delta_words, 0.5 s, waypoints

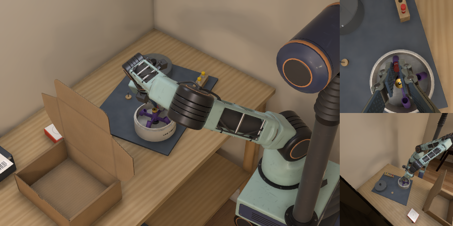R -54 1321 1359, 19 90 39, 89 0 -45, 12. Base. Camera 1418, -1 71 71, 100 1 0

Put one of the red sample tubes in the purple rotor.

R right 0 open 12
